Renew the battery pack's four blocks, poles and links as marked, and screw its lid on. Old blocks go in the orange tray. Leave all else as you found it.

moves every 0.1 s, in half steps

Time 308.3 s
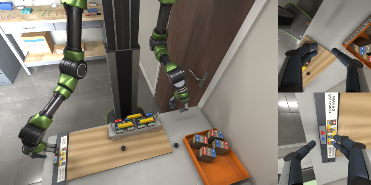C547 R386704321520598507593479529046t500468645i512531647m488531647e419613397 L565674384501600500574500433036t500527645i512474646m488474647e535618481

R500530500
hold
hold
R501498502
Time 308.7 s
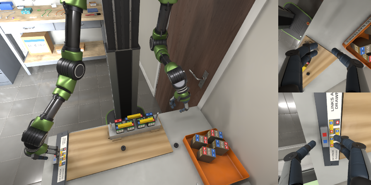C547 R385708320520598506594480527046t500468645i512531647m488531647e418611394 L565674385501600500574500433036t500527645i512474646m488474647e535618481

hold
Rt500504500i500496500m500496500 L500498500500498500500t500504500i500496500m500496500
R501506502t500505500i500495500m500495500 L502498486496486499500t500513500i500487500m500487500
R505516504t500505500i500495500m500495500 L504496470492470500500t500520500i500479500m500479500
R507524504t500505500i500495500m500495500 L504496454492448500500t500520500i500480500m500480500
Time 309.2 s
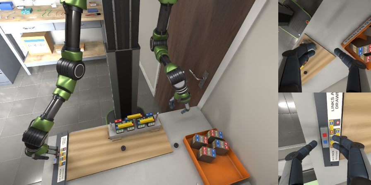C547 R386709321519598506594480527038t500472645i512527647m488527646e418611394 L565674382501600498579498439057t500538646i512464647m488464647e536619479

R509530505t500505500i500495500m500495500 L505498443491428502500
R507530504498500499500t500505500i500495500m500495500 L506502433491410504500
R507526504t500505500i500495500m500495500 L507504427488398505500
R505520504t500505500i500495500m500495500 L510508426488390507500
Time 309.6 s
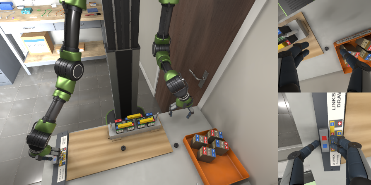C547 R387715321520598505594480527027t500478645i512521647m488522646e418610391 L566675370501600493599498487083t500551646i512451646m488451647e539620463

R505514504t500505500i500495500m500495500 L512510427487386509500
Rt500505500i500495500m500495500 L513514431486384513500
R501502502t500500501i500495500m500495500 L514516433484382514500
Rt500507497i500494498m500494498 L513518437483380518500
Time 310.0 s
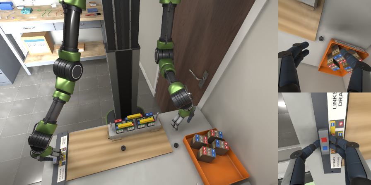C547 R387717321520598505594480527019t500481646i512518647m488518647e417609390 L568677357502599485583507556083t500551646i512451646m488451647e542618441

Rt500524488i500481492m500482492 L512520439482380520500
Rt500537476i500471485m500472485 L511518451485394519500
Rt500539473i500468483m500469483 L508514465488412515500
R501496504 L504510476490424514500
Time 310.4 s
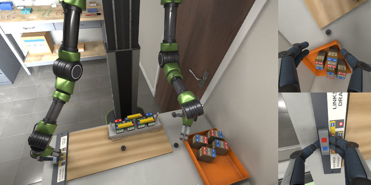C547 R387717321520598505594479527015t500484644i512516646m488516646e417609389 L570681347504597477528521594083t500551646i512451646m488451647e546614428

Rt500538475i500468483 L503510480492430514500
R501496504 L502510484494430515500
L502510486496430515500
L503510490498430516500
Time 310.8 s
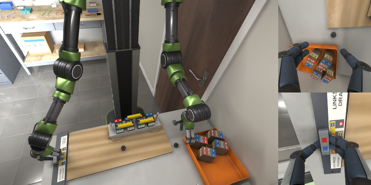C547 R387717321520598505594479527015t500484644i512516646m488516646e417609390 L570683343506597475483525595083t500551646i512451646m488451647e549612423

R502494501 L502508492498426516500
R501490502 L501512496501408519500
R501482502 L501514498504386524500
R501472502 L500518500505374526500
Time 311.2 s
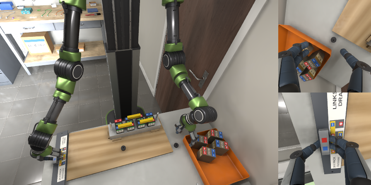C547 R387716321520598505594480527015t500484644i512516646m488516646e418610391 L570685342508598480432520571083t500551646i512451646m488451647e552611422

R503460503499498502500 L501518504508374525500
R507436506499490502500 L500522508508378523500
R512412508499482502500 L497524510507380521500
R530390519499472502500 L494528513505382518500
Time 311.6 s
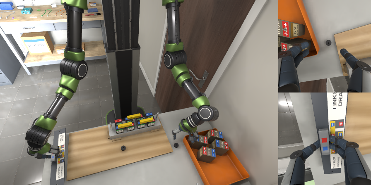C547 R388706321518598506593481532015t500484644i512516646m488516646e421614399 L570690342506599491400506502083t500551646i512451646m488451647e553612426

R550378528499466504500 L492530512504384516500
R576380541497458503500 L492536512505384512500
R595390549496454505500 L494540509504384509500
R613410558497450503500 L494546507502384507500
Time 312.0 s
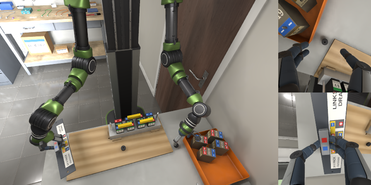C547 R400685328513599508583484554015t500484644i512516646m488516646e429619416 L569696344502600497424500435083t500551646i512451646m488451647e550616434

R622426562497448503500 L495548505501386504500
R629442566497446503500 L493548504501396502500
R630452569495446503500 L495546505500412500500
R634462570495444503500 L495540503500442500500
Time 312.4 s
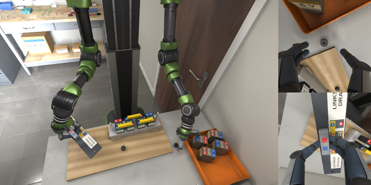C547 R422673339507599509562488578015t500484644i512516646m488516646e433620434 L568705344500600500481500402083t500551646i512451646m488451647e546617439

R636470572493444502500 L497534503500470500500
R638480573493444502500 L498522501500488500500
R640486573494444500500 L499510502
R640490573494444498500
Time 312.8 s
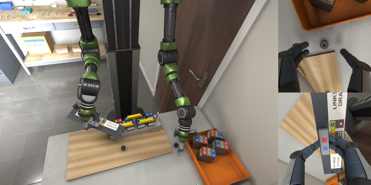C547 R447669352501600507531493595015t500484644i512516646m488516646e428619448 L567710345500600500494500400083t500551646i512451646m488451647e546617437

R640494573494446498500
R640498573494448498500
R640500573494452498500
R638504571495454496500
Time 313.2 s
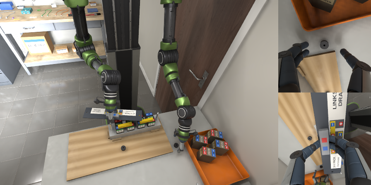C547 R472668365499600503499497600015t500484644i512516646m488516646e419618450 L567710345500600500494500400083t500551646i512451646m488451647e546617437

R632506569497458497500
R620510562497466497500
R600512552499474498500t500537476m500468483
R569520537499482498500
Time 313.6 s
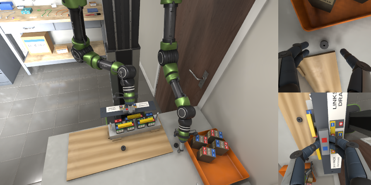C547 R493669376499600500476500597015t500484644i512516646m488516646e418619442 L567710345500600500494500400083t500551646i512451646m488451647e546617437

R540524521
R516518511
hold
hold
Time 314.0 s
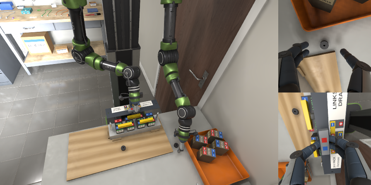C547 R498673379500600500472500596015t500484644i512516646m488516646e419619440 L567710345500600500494500400083t500551646i512451646m488451647e546617437

hold
hold
R503502488502500501500
R509504475504500501500
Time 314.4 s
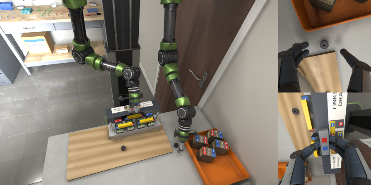C547 R498673378500600500472500596015t500484644i512516646m488516646e419619440 L567710345500600500494500400083t500551646i512451646m488451647e546617437

R512506462504500501500
R514508458504500501500
R514512458504500501500
R510516465504500501500
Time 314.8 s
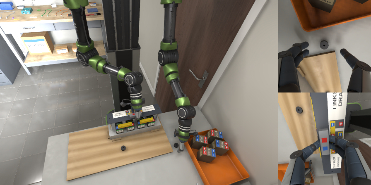C547 R501675370499600503472497596015t500484644i512516646m488516646e426620437 L567710345500600500494500400083t500551646i512451646m488451647e546617437

R506516477
R503514488
R501512496
R499512502
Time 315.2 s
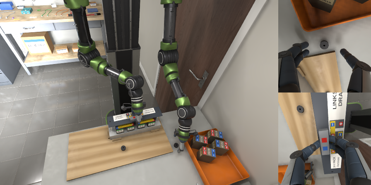C547 R502678368499600504472496596015t500484644i512516646m488516646e429620435 L567710345500600500494500400083t500551646i512451646m488451647e546617437

R499512502
R499512502
R499512502
R499514502
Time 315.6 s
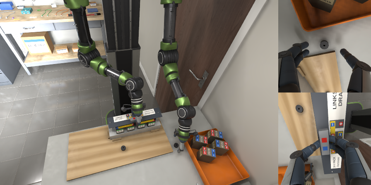C547 R502681368499600504472496596015t500484644i512516646m488516646e429620435 L567710345500600500494500400083t500551646i512451646m488451647e546617437

R499514502
R498512501
R499510502
R499506502
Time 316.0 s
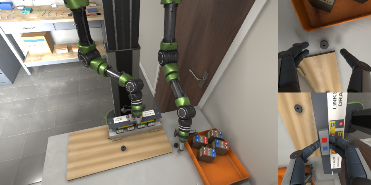C547 R502684368499600504472496596015t500484644i512516646m488516646e429620435 L567710345500600500494500400083t500551646i512451646m488451647e546617437

R499504502
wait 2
Rt500529484i500474488m500475488
R498500501t500511496i500491497m500491497
Rt500499500i500501500m500501500
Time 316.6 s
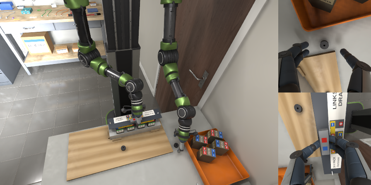C547 R502683368499600504472496596016t500484644i512516646m488516646e429620435 L567710345500600500494500400083t500551646i512451646m488451647e546617437

R498498501t500498500i500502500m500502500
R499498502t500497500i500503500m500503500
R499492502t500497500i500503500m500503500
R498476501t500486500i500513500m500513500
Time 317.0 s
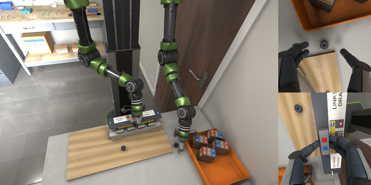C547 R502683368499600504472496596023t500480644i512520646m488520646e429620435 L567710345500600500494500400083t500551646i512451646m488451647e546617437

R495460496t500479501i500520500m500520500
R484452477t500473501i500526500m500526500
R470454452500502500500t500479501i500521500m500521500
R451472420498504499500
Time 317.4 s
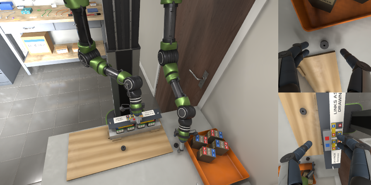C547 R499676364499600504473496596073t500454646i512544647m488544647e429620435 L567710345500600500494500400083t500551646i512451646m488451647e546617437

R440498401498506499500
R436534393496506499500
R438564400496506499500
R451592422496506499500
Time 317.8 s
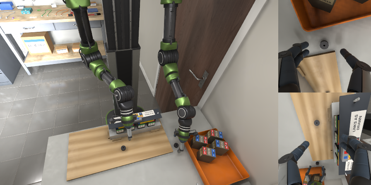C547 R489680345500600503476497597083t500449646i512549647m488549647e434620431 L567710345500600500494500400083t500551646i512451646m488451647e546617437

R465610445496506501500
R477612469496504501500
R487602486496504501500
R495580496496502499500
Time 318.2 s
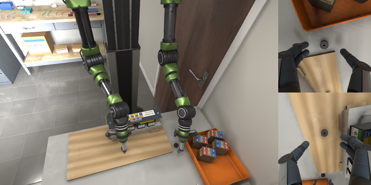C547 R484699337500600502479498598083t500449646i512549647m488549647e437620425 L567710345500600500494500400083t500551646i512451646m488451647e546617437

R500556500
R499530502
hold
hold
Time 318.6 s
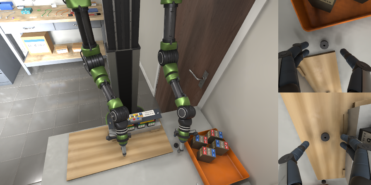C547 R484707337500600500480500598083t500449646i512549647m488549647e438620423 L567710345500600500494500400083t500551646i512451646m488451647e546617438

hold
R499510504t500503500i500496500m500496500 L499510502t500496500i500505500m500504500
R499522504t500511500i500488500m500488500 L498522501t500488500i500512500m500511500
R499534502i500488500m500488500 L498532501i500512500m500511500
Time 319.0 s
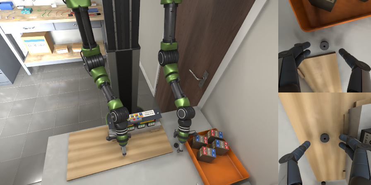C547 R484709337500600500480500598071t500455646i512543647m488543647e438620423 L567712345500600500494500400070t500545646i512457646m488456647e546617436

R500536500t500511499i500488500m500488500 L498536501t500488500i500512500m500512500
R500534500t500511499i500488500m500488500 L499534502t500488500i500512500m500512500
R499526502t500512500i500488500m500488500 L499526502t500488500i500512500m500512500
R499516502t500512500i500488500m500488500 L499516502t500488500i500512500m500512500
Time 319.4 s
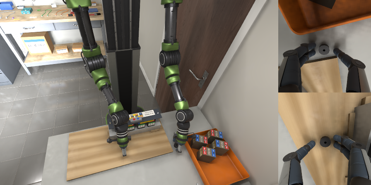C547 R484715337500600500480500598044t500468645i512529647m488529647e440619420 L567718345500600500494500400043t500531646i512471647m488470647e548615432

Rt500512500i500488500m500488500 Lt500488500i500512500m500513500
Rt500506500i500499500m500497500 Lt500495499i500503499m500504499
R497498503t500517494i500486496m500487496 L499496502t500479492i500516495m500517495
R498480501t500531485i500473490m500475490 L500480500t500465481i500528488m500528488
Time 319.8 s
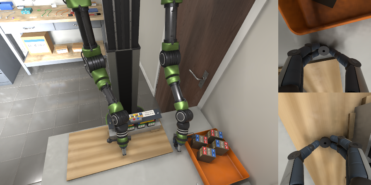C547 R484716337500600500480500598021t500482643i512520646m488519645e440619419 L567718345500600500494500400019t500518643i512481645m488481645e548615432

R500458500t500539476i500465484m500467484 L498456499t500462476i500532485m500532485
R500428500t500532481i500471487m500472487 L498428501t500470482i500527488m500528487
R501406498498498499500t500530483 L497406503t500472484
R500384494500496500500t500528485i500472488m500473488 L496382499t500473485
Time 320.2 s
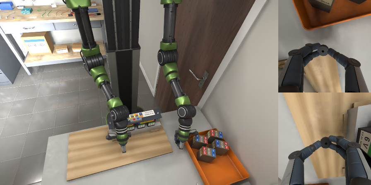C547 R484702336500600500479500598017t500484642i512518645m488518645e438620424 L567705344500600500494500400017t500515642i512482645m488481645e546617438

R502368486500496500500i500473488m500474488 L493368496500498500500m500527488
R503362474500496500500t500527486m500474489 L487360488t500473486
R505366460500494500500 L482362483500498500500
R507384438t500526487i500475489m500476489 L473374470
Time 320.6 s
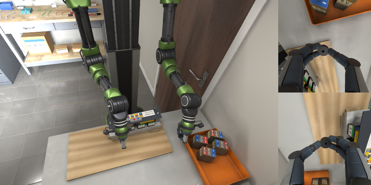C547 R485678331501600499476501597017t500484642i512518646m488518645e437620425 L565680342500600499495499400017t500516642i512482645m488481645e544619444

R510408420502496501500t500525487m500476489 L463394461
R510448409501496502500t500524488i500476489 L453434452t500473486i500525489
R510484411t500524489i500476490m500477490 L450472447
R507514438 L461508460500498500500
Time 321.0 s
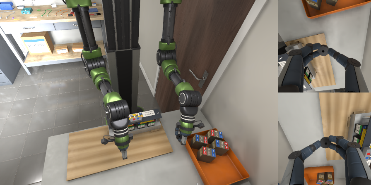C547 R487670315500600501474499597018t500483642i512518646m488517645e443617411 L557670333500600500495500400017t500516642i512482645m488481645e543617437

R503526466 L477524479
R501520490t500524489i500477491m500478491 L491522495t500474487m500525489
R499508502t500523489i500478491m500479491
R499500504i500479491m500480491 L499500504
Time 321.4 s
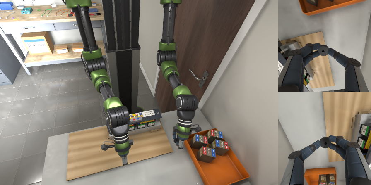C547 R487673312500600500474500597018t500483643i512518646m488517645e445616407 L555673331500600499496499400017t500516642i512482645m488481645e543616435

Rt500522490m500480492
Li500524489
Rt500521491i500480492m500481492 Lt500475487
hold
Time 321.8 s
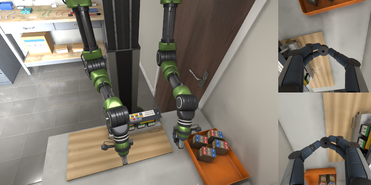C547 R487673312500600500474500597018t500483643i512518646m488517645e445616407 L555673331500600499496499400017t500516642i512482645m488481645e543616435

Lt500475488 B497500500
Ri500481492m500482492 B487498500
B474496501
B461495501
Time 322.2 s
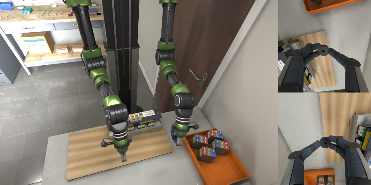C547 R485674318499600501474499597018t500483643i512518646m488517645e442616413 L553674337500600500496500400017t500516643i512482645m488482645e540617440

B450494501
B443492501
B440492501
Lt500476488i500523490m500523490 B441492501
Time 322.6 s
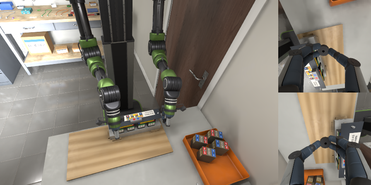C547 R474673344500600500474500596018t500483643i512518646m488517645e433617435 L542673363500600499497499400017t500516643i512482645m488482645e531617463

B445493501
B453493501
B462495500
B474497500
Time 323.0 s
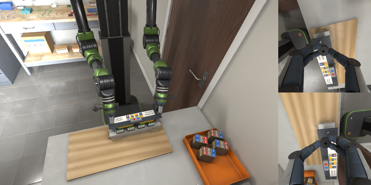C547 R467673361500600500473500596018t500483643i512518646m488517645e425616454 L534673380500600499497499400017t500517643i512482645m488482645e523616482

B487499500
hold
hold
L501504496502500501500
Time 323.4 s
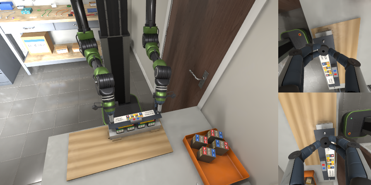C547 R466674362500600500473500596018t500483643i512518646m488517645e424616457 L534674381500600499497499400017t500517643i512482645m488482645e521616485

hold
Rt500520491i500480491m500481492
hold
L498496506
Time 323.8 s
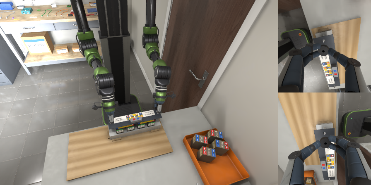C547 R466673363500600500473500596018t500482643i512518646m488517645e423616457 L534673382500600500497500400017t500517643i512482645m488482645e521616485

hold
hold
hold
hold
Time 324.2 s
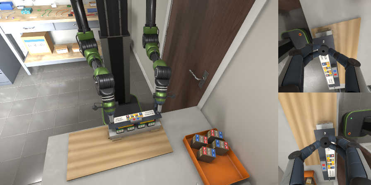C547 R466674362500600500473500596018t500482643i512518646m488517645e423616457 L534673381500600500497500400017t500517643i512482645m488482645e521616485

hold
Lt500476489m500524489
hold
hold
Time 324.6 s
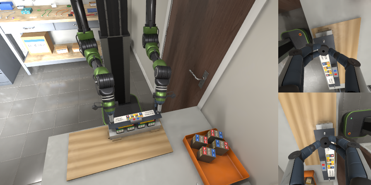C547 R466673363500600500473500596018t500482643i512518646m488517645e423616457 L534673382500600500497500400017t500517643i512483645m488482645e521616485

hold
Lt500477489i500522490m500523490
hold
R496504501 L503504503t500477490m500522491
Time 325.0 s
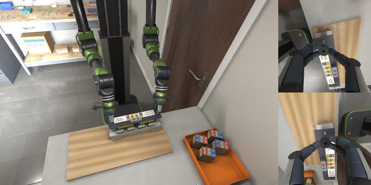C547 R466673362500600500473500596018t500482643i512518646m488517645e423616457 L534673382500600500497500400017t500517643i512483645m488482645e521616485

R490514499500502500500 L509514505500498500500i500521491
R486522498 L513522504500496500500
R484526498 L514526502t500477490m500521491
R488524499498502499500 L510524501
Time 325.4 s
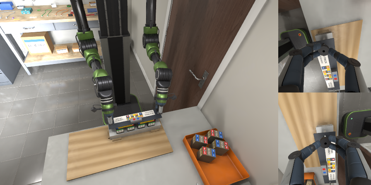C547 R464678362500600500474500597018t500482643i512518646m488517645e423616457 L536678382500600500499500400018t500518643i512483645m488482645e522616485

R494520500 L506520502t500479491i500519492m500520492
R498514501 L501514502m500519492
R499512502 L499512504
R499510502 L499510502i500518492
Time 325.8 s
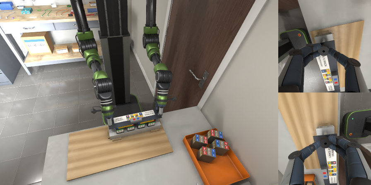C547 R464680361500600499475500597018t500482643i512518645m488517645e423616457 L537680382500600500499500400018t500518643i512483645m488482645e522616485

R499510504 L499510502t500480491
R499514504 L499514502
R499516502 L499516502
R499516502t500523491i500479491m500480492 Lt500478490i500519492m500519492
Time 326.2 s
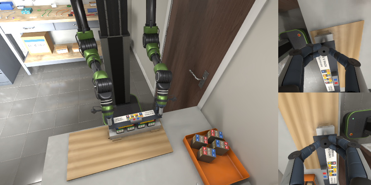C547 R464681361500600499475501597018t500482643i512517645m488516645e423616457 L537681382500600499499499400018t500518644i512484644m488483644e522616484

Rt500524490i500478491m500479491 Lt500476489i500520492m500520492
Lt500475489
Ri500479491m500480491
Rm500480492
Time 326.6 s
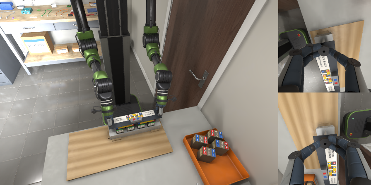C547 R464681361500600499475501597017t500482643i512517645m488516644e423616456 L537681382500600499499499400017t500518644i512484644m488483644e522616484

hold
R499506504 L499506504
R499494504 L499494504
R503480503 L496480501
